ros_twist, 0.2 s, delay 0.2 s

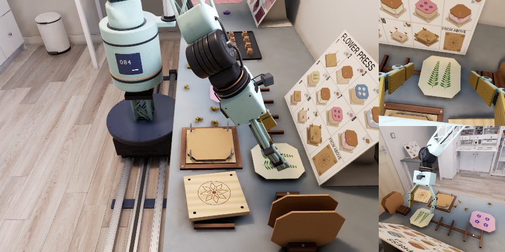R 873 571 81, 0 55 -84, 100 0 0, 152. Base. Camera 1473 364 674, -75 -4 -65, -2 100 -4

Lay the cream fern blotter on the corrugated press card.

twist: {linear: {x: 0.001, y: 0.035, z: -0.094}, angular: {x: 0.00, y: 0.00, z: 0.00}}
gripper: {position: 0.152}
cmd_vel: {linear: {x: 0.000, y: 0.000}, angular: {z: 0.00}}
